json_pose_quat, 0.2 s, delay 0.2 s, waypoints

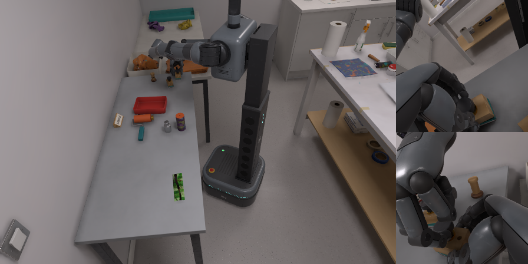R 536 -151 908, -49 66 -57, 81 59 0, 34, tips 17 16 124, 25 67 125, 6 66 124, -14 43 56. L 523 -138 948, 1 -1 -100, 80 60 0, 23, tips 19 -27 123, 25 -68 125, 6 -64 124, -14 -43 56. Base. Camera -394 1221 1873, 36 -62 -69, -89 -45 -6
{"right": {"position": [0.536, -0.151, 0.908], "rotation": [0.414, -0.400, -0.790, -0.211], "gripper": 0.034, "thumb": [0.017, 0.016, 0.124], "index": [0.025, 0.067, 0.125], "middle": [0.006, 0.066, 0.124], "ring": [-0.014, 0.043, 0.056]}, "left": {"position": [0.523, -0.138, 0.948], "rotation": [0.005, 0.445, 0.896, -0.003], "gripper": 0.023, "thumb": [0.019, -0.027, 0.123], "index": [0.025, -0.068, 0.125], "middle": [0.006, -0.064, 0.124], "ring": [-0.014, -0.043, 0.056]}, "base": [0.000, 0.000, 0.000]}

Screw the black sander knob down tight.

{"right": {"position": [0.537, -0.151, 0.907], "rotation": [0.416, -0.396, -0.793, -0.204], "gripper": 0.019, "thumb": [0.015, 0.046, 0.116], "index": [0.024, 0.051, 0.120], "middle": [0.005, 0.057, 0.121], "ring": [-0.013, 0.043, 0.056]}, "left": {"position": [0.525, -0.138, 0.948], "rotation": [0.005, 0.448, 0.894, -0.003], "gripper": 0.008, "thumb": [0.016, -0.050, 0.115], "index": [0.024, -0.053, 0.120], "middle": [0.006, -0.054, 0.119], "ring": [-0.013, -0.042, 0.056]}, "base": [0.000, 0.000, -0.001]}
